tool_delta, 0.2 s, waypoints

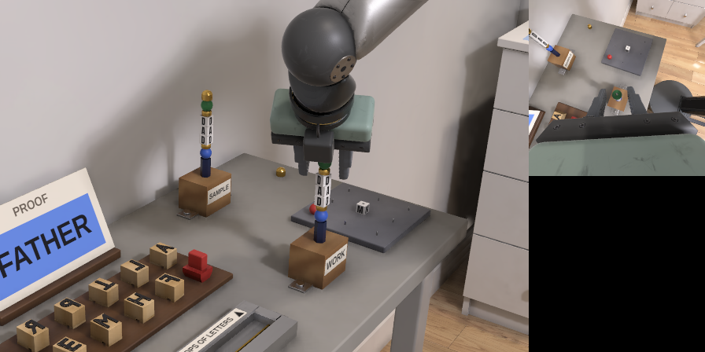R 92 421 978, 11 82 56, 98 -2 -17, 38. Camera 572, 2 41 91, 100 -5 0

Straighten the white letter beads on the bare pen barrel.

R494500505490503515500
